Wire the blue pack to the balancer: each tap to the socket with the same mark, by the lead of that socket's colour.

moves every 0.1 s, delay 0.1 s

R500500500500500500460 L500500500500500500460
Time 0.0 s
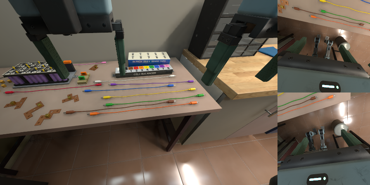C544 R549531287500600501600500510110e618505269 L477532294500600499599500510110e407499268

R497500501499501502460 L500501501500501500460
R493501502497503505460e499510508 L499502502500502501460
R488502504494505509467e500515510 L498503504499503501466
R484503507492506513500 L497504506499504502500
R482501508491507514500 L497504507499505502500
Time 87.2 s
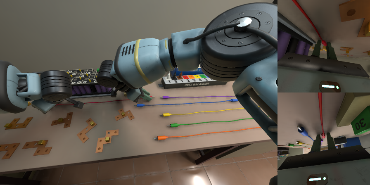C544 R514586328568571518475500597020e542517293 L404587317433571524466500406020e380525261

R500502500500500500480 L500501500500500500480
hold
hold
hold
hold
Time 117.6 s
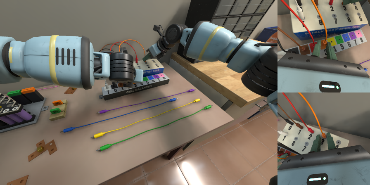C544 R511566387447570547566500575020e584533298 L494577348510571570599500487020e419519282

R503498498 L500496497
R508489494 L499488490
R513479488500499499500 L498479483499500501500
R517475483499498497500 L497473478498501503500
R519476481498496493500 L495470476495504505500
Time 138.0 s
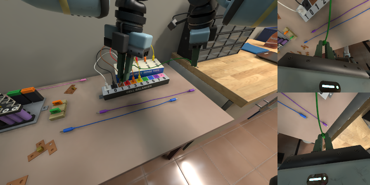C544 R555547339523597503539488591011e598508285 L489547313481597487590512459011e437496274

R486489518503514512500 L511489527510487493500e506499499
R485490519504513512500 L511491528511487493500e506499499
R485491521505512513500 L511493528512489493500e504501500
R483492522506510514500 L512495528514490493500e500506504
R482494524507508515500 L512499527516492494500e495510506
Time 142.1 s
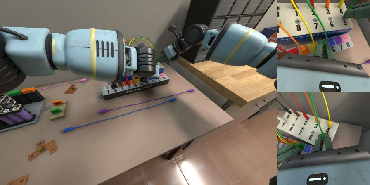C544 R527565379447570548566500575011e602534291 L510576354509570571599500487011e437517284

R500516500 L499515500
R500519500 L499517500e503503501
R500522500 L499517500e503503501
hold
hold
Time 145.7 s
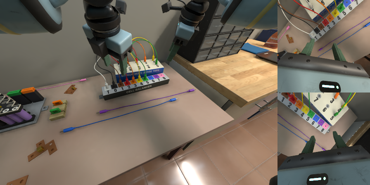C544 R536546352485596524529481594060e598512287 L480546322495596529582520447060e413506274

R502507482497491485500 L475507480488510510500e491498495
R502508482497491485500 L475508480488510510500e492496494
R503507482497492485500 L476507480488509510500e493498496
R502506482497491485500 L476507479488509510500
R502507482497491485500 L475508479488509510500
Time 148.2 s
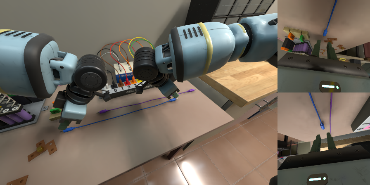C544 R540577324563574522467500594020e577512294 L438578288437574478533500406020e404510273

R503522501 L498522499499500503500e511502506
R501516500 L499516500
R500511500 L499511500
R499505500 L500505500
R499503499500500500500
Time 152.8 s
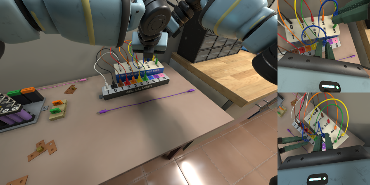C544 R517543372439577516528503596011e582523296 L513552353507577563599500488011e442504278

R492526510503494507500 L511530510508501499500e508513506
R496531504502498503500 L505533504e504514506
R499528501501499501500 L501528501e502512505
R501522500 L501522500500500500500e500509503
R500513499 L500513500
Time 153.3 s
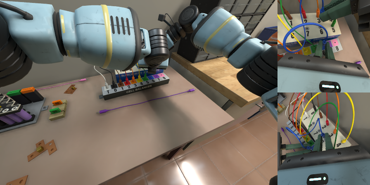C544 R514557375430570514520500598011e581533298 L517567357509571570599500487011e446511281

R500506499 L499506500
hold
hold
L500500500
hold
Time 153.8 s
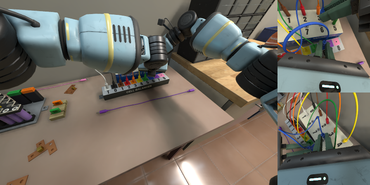C544 R514559375431571514520500598011e582535298 L517570357509571570599500487011e446512282

hold
hold
hold
R500505500 L500504500
R501509500 L500508500
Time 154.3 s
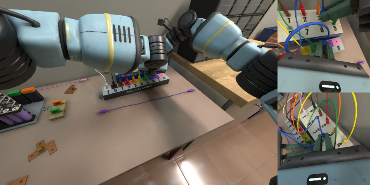C544 R514559375431571514520500598011e582535298 L517570357509571570599500487011e447512282

R501510501 L501510500
R500508500 L501508500
R500507499 L500507500
R500506500 L499507500
R500504500
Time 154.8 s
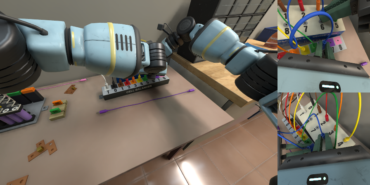C544 R515564375431571514520500598011e583538298 L517574357509571570599500487011e447515283

L500502500500500500500
L500502500
hold
R500503501 L500503500
R500507500 L500507500
R500511500 L500511500
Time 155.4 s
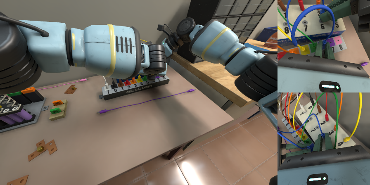C544 R515565375430570514520500598011e583539298 L517575357509570571599500487011e447515283

R500514500 L499513500
R499515500e501504499 L499515500
R499518500e501503499 L499518501
R499517500 L499518501
R499516500 L499517500
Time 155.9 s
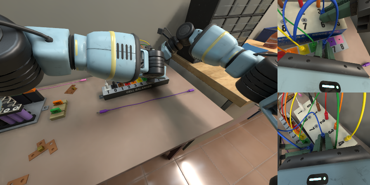C544 R515567376429569516520499598011e585540299 L517577358509569572599500487011e447517284

L499516500
R499511500 L499512500e502501500
R499507500 L499507500
R499502500 L499503500
R499498500 L499499500
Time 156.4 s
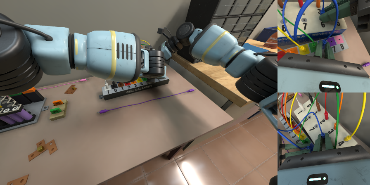C544 R515567375430570515520499598011e585540298 L517577357509569572599500487011e447516283

L499498500
R499497499
hold
hold
R499497499500500501510 L499498500500500500510
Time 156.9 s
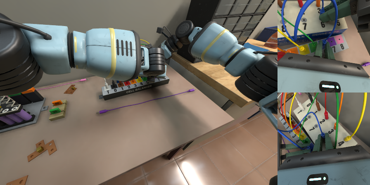C544 R515567375431571514520500598011e584539298 L517577357509571570599500487011e447516283

R499497499500500501509 L499498500500500500509
hold
hold
R505498500 L500497496
R511488499 L499488489
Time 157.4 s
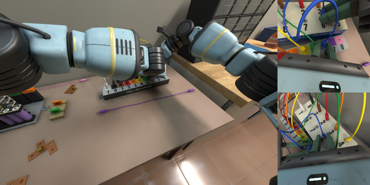C544 R514566375430571514520500598020e584539298 L517577357509571570599500487020e447516283

R517479496500500499500 L497478483500501501500
R521474493500499496500 L494472478498502502500e489476491
R522475491501498493500 L490469478494504505500
R519480489501497489500 L486470481491507508500e482487494
R517484488500496486500 L483472484489510509500e481494497
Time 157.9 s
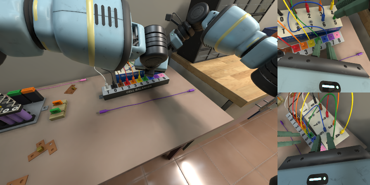C544 R524555372436576513518498598020e589532296 L513563347508575565598505482020e441506279

R516485488500496485500 L481474486488510510500e484496497
R516486488501496485500 L481475485487510510500e488500499
R517488488501495485500 L482478484487510510500e492501500
R517492488500495485540 L482484485488509510540
R516494488500496485500 L482488486489509510500
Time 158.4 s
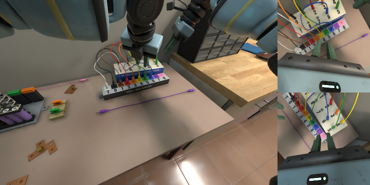C544 R534547365458590510508493599020e589522294 L503549338504589545591516461020e433504278

R516498487501496485500 L483492486489510510500
R516500487501496485500e504488495 L483496485488510510500
R516503488500496485500e503490495 L482501485488509510500
R516505488500496485500e503491496 L482504486488509510500
R516507488501495485500 L482507486488510511500
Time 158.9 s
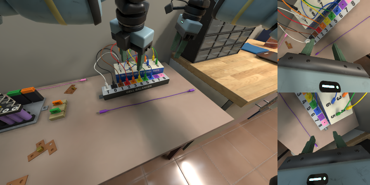C544 R542547358485598509498491600060e590515292 L493546330493597525579521442060e431503277

R516507488501495486500 L483508486488510511500
R516508488500496486500 L483508486488509510500
R516507487500496485500 L482508486488509510500
R515507487501496485500 L482507486488510510500
R515507488501496485500 L483507486489510510500e500500500
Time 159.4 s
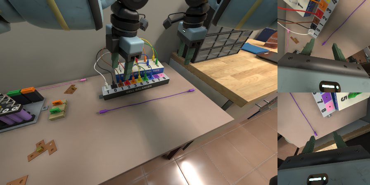C544 R551551351512599510487492599060e594513289 L484551322476597506562519424060e431505278

R516508488500496485500 L483508486489509510500
R516509488500496486500 L482509486488509510500
R516513488501496486500 L483514486488510510500e500503501
R515518488501496485500e505500498 L483519486488510510500e501499499
R515524488500496485500e504502499 L484523486489509510500e502500500
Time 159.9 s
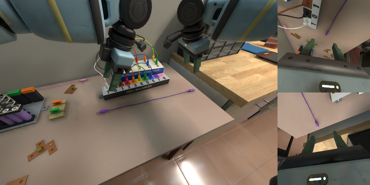C544 R560557344538591514478495597060e597512287 L474557314458590491543511410060e431506279

R514529489500496487500e504507501 L484529488490508509500e503501501
R512530490500497489500e504509502 L487530490491507507500e503505503
R508523493500498492500 L491522492493505505500
R504513496500499495500 L494514495496503503500
R502507498500499498500 L497507498
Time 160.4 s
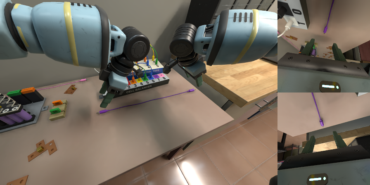C544 R566570339555582517472500596060e599515288 L467570309445581483530500404060e432508280

hold
L500501501500500500500
L500500501
L500500500
hold
R501503500501500498460 L499503500500500502460
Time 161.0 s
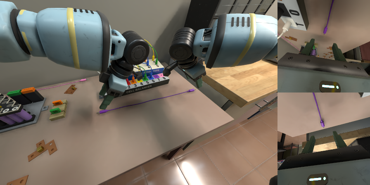C544 R566572339556581517471500596060e599516288 L466572309444581483529500404060e432509280

R502508501501500496500 L497509499499500505500e508501501
R504515502502499493500 L495517498497500507500e515500501
R506520503503499490500 L494523499497500509500e516506503
R505523502503499491500 L494525499498500509500e514513506
R503523501502499495500 L496524499e510515507
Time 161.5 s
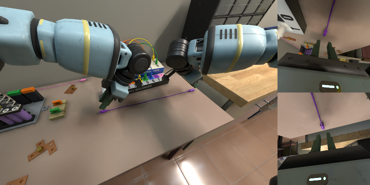C544 R568577339564574520470500596020e597518290 L464578308436574480529500404020e437510281

R501519501 L498519500499500502500e504511504
R501513500 L499514500
R500507500500500500500 L500508500
hold
hold
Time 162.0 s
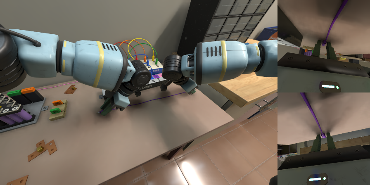C544 R569586340567571522470500595020e595522292 L463587308432570479529500404020e440516283

R500502500499500500480 L501502500500500500480
hold
hold
hold
hold
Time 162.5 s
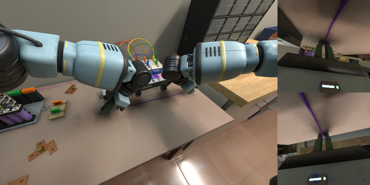C544 R569586340568570522470500595011e595522292 L463587308432570479529500404011e440516284

hold
R500491499 L500491500
R499480499500501501500 L502479501501499499500
R496468500501503503500 L504467503502497498500
R493463502501506505500e497482495 L507463505504494497500e500481492
R491464504502509508500 L510463508506490495500e501482492
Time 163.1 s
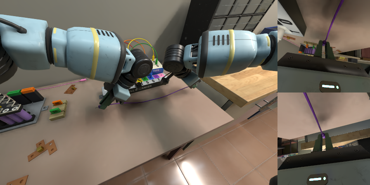C544 R568576340566573520473498596011e595519291 L465577309434572479532502405011e439512282

R489465505502512510500 L512463510508487493500e501483492
R488466506503513511500 L512464512509485493500e501486493
R488466507503513511500 L512465512509485493500e504486493
R489467506503513511500 L512467511509486493500
R489468506503513511500 L513468511510486493500
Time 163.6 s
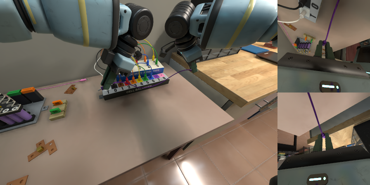C544 R562557343554584510496491600011e592511289 L471557315450583476556510418011e440503278

R488470506503513511500 L513469512510486493500
R488472506503513511500 L513471512509486493500
R488474506503513511500 L513474512509486493500
R489477506503513511500 L513477512509486493500
R488480506503513511500 L513479512509486493500
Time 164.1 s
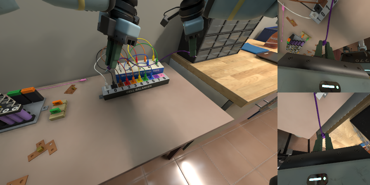C544 R555541346536593503524488596011e586507289 L478541321468593481577514438011e444498275

R488481507503513511500 L513481512510485492500e508492495
R488484506503512511500 L513484512510486492500
R488486506503512511500 L513485512509486493500
R488488506503513511500e493495499 L513488513509486493500
R488489507503512512500e496495498 L513490514510487493500
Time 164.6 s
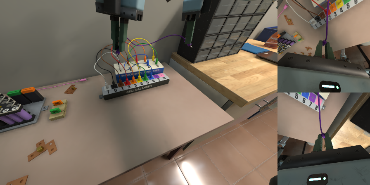C544 R548531350516599502549490587011e581505289 L486531328486599492593511465011e448496273

R487490507504511513500 L513490517512488492500
R485492507505510515500 L514491520513489492500
R485495507506507515500 L513494523514492492500
R485497507507504516500 L512496527516495493500
R484499507509501516500 L511498530517498493500e490505504
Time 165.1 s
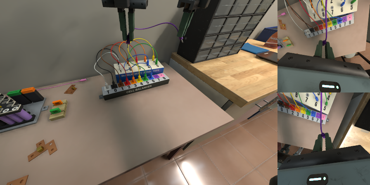C544 R541527354491599510565498576011e582504289 L493527339500599514599502485011e449494272

R485500506510499516500 L510500531518501494500e485510508
R485502506510496516500 L508503532518503495500e484511508
R486504506510495515500 L507503531518505496500
R486505505511494514500 L507504531518506497500
R486506505511494514500 L506505532518506497500
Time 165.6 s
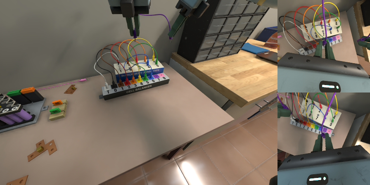C544 R533528357462588527561502579011e595511288 L498527356511588545598498480011e443498275

R486511505511494514500e522520497 L507510531517506497500
R487519505510494513500e521523497 L506516530516505497500
R491530504507496510500e518525498 L505525522512504498500
R495540502504498506500 L503533514508503498500
R497544501502499503500 L501536507e491510505
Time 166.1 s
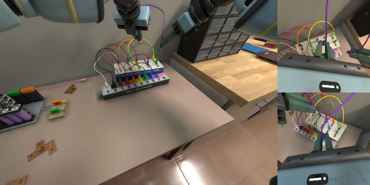C544 R526538359441572536553500585011e607522286 L501537370520572566596500471011e437504278

R499543500501499501500 L500536502
R500543499 L499535500
R501542499 L499535500
R500533500 L500527500
R500523500e502506499 L500519499
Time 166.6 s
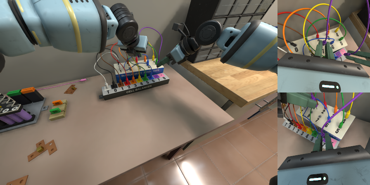C544 R526562359440571537552500585011e612535285 L501556372521571567595500470011e434511281

R500513500 L500510499
R500505500 L500504500
hold
hold
R500500500 L500500500
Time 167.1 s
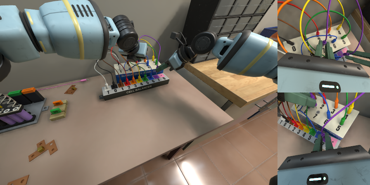C544 R526568360440571537552500585011e612538285 L501561372521571567595500470011e433513282

hold
hold
hold
R500505500 L500505500
R500510501 L500510500
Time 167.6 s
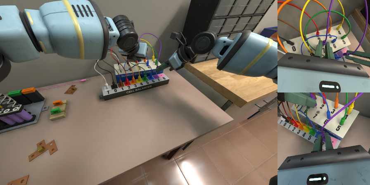C544 R526568360440571537552500585011e612538285 L501561372521571567595500470011e433513282

R501511501 L500511500
R500509501 L500509500
R500508500 L500508500
R500507500 L500507500e502500500
R500504500 L500505500
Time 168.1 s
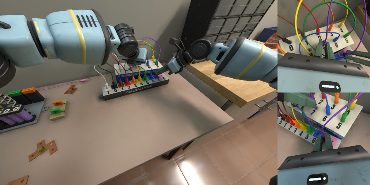C544 R526573360440571537552500585011e612540285 L501566372521571567595500470011e433516283

hold
hold
R500507500 L500506500
R500511500 L499510500
R500514500 L499513500
R500515500 L499515500
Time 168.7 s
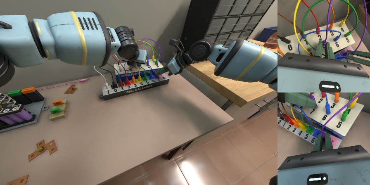C544 R526574360439570538552500585011e613541285 L501568372522570568595500470011e433515283

R499519500 L499518500
R499521500 L499517500
R499517500 L499517500
hold
R499512500 L499512500
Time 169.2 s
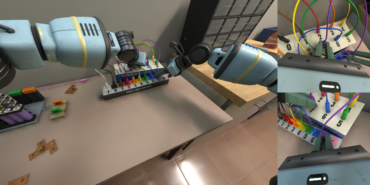C544 R526576361438568539552499585011e613543286 L501569372522569569595500470011e432517284

R499507500 L499508500
R499503500e496494503 L499503500
R499499500 L499499500
hold
hold
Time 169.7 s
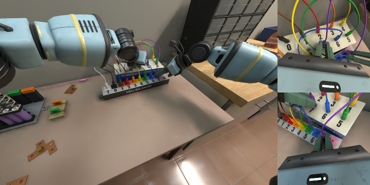C544 R525575360439570537552500585011e613541285 L501569371522571567595500470011e433516283

hold
hold
hold
R500498499500500500510 L499498499500499500510
R500498499500500500509 L499498499500499500509
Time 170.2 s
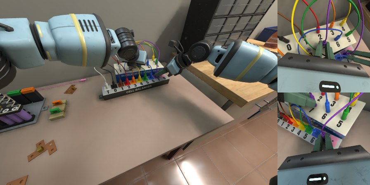C544 R525575360440571537552500585011e612541285 L501569371522571567595500470011e433516283

hold
R500501500
R501500500 L500500499
R506492497 L498492494
R512482493 L495482486500501501500e490482492
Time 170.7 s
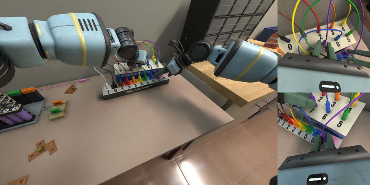C544 R526575360440571537552500585020e613540285 L501568371521571567596500471020e433516283

R516474489500499498500 L493474478e485477489
R517469486500497495500 L491471473499502502500e481477487
R514466486499494490500 L489470469498505503500e475484488
R511467485499492486500 L488470466497507505500e470493489
R509468486499491484500 L486473466497508506500e470503493
